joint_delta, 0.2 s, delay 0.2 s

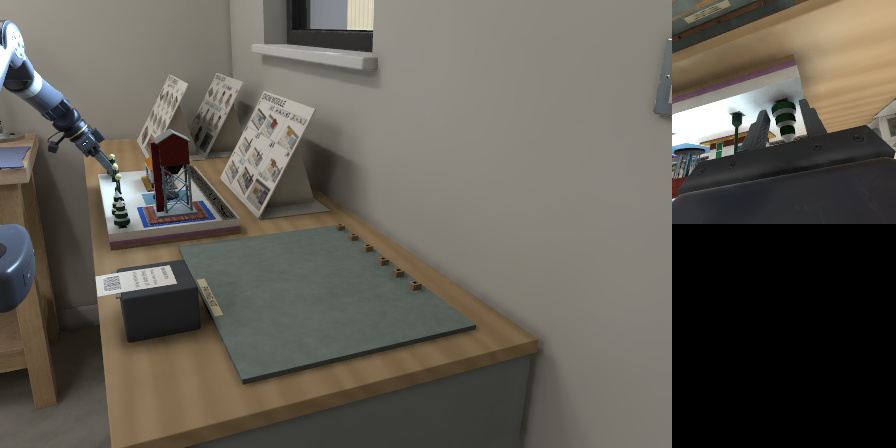R joints -74 65 49 -38 61 91, 357 588 59, 56 -1 -83, 0 100 -1, 44. Torso joints 512. Base. Camera 303 -1121 452, 39 86 -33, 91 -40 1

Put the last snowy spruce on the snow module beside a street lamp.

R479434538509534498515
